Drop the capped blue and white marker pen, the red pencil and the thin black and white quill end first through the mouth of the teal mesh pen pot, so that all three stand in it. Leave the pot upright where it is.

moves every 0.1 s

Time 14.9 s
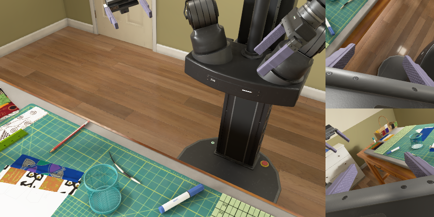C538 R476598494538522410408517465110e518574604 L565602432443582509518502598110e656538491

L501500499500500500460
L497502495500500500460
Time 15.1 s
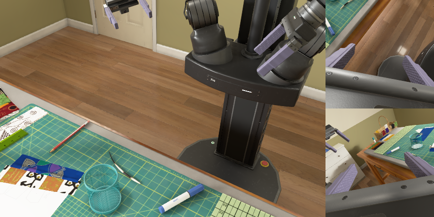C538 R476598494538522410408518465110e518574604 L565602432443582509518502598110e656538491

R501499499 L491504487500499500460
L483509476500495499500
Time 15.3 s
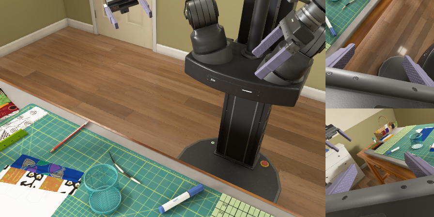C538 R476598494538522410408517465110e518574604 L562603428443582508517502599106e654537488

L476515466501491498500
L472520460501488497460
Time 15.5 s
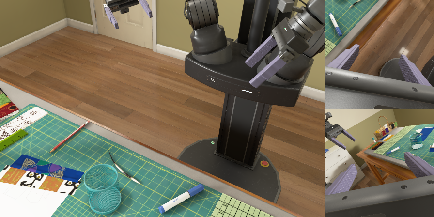C538 R476598494538522410408517465110e518574604 L556607420444583505510500600088e650535481

L470523457500485497460
L470526457500483498460
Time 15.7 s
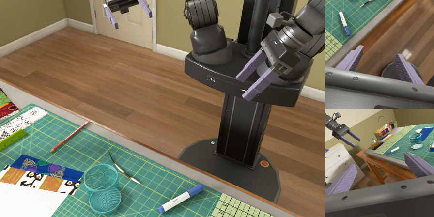C538 R476598494538522410408517465110e518574604 L550613411446584500498499600070e645534472

L471529458500483498468
L472531459499483498500
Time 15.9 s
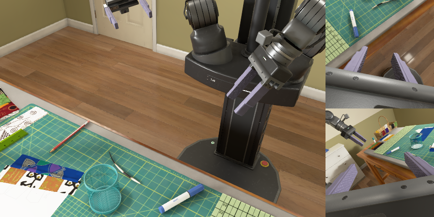C538 R476598494538522410408517465110e518574604 L543619402449586494486499599052e639535463

L473533460499484499500
L474535462499484499500
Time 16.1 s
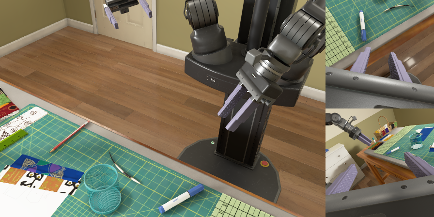C538 R476598494538522410408518465110e518574604 L538627393451586488475499597042e633537454

L475537464499483499500
L476540466499483500500
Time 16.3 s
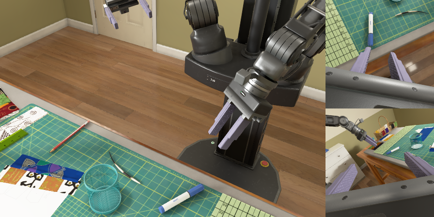C538 R476598494538522410408518465110e518574604 L532635386453587482463499593042e626540447

L477543469499483501500e455513482
L481542475498487501500e453512490
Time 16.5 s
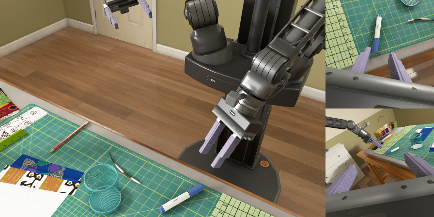C538 R476598494538522410408518465110e518574604 L527645380455586477452499588042e617544442

L485537482498492500500e460512492
L491529488e472511493
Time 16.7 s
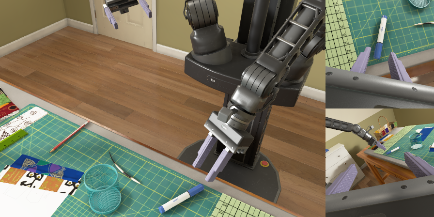C538 R476598494538522410408518465110e518574604 L524653376457586474448500586042e608546440

L495520494e483508495
L499510497
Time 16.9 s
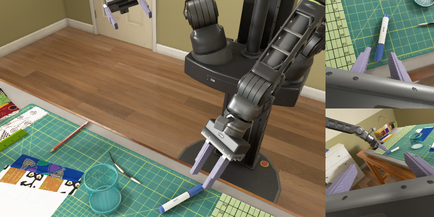C538 R476598494538522410408518465110e518574604 L523657375457586474448500586042e604548438

hold
hold
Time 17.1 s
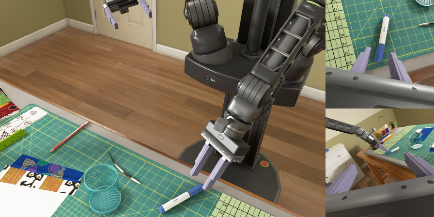C538 R476598494538522410408518465110e518574604 L523657375457586474448500585042e603549438

L501499501
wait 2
L502499501
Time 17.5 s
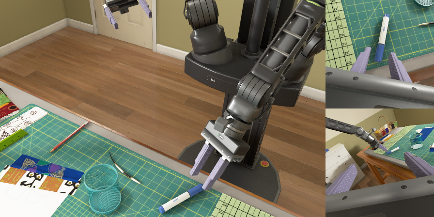C538 R476598494538522410408518465110e518574604 L523657375457586474448500585042e603549438

hold
hold
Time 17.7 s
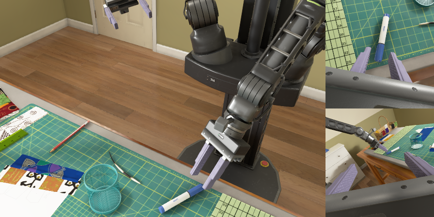C538 R476598494538522410408518465110e518574604 L523657375457586474448500585042e604549438

hold
L499501499
L498504498500499501500
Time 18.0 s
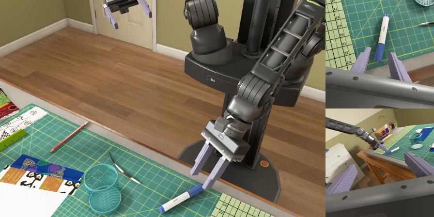C538 R476598494538522410408518465110e518574604 L523657375457586474448500585042e603549438

L497509497e489505500
L496513497500499500500
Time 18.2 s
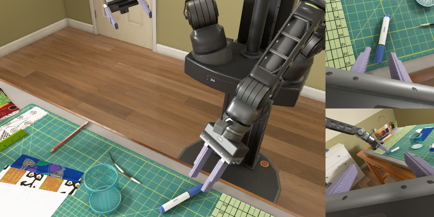C538 R476598494538522410408518465110e518574604 L522658374456586473447500585042e601550438

L496513497499499500500
L498511498
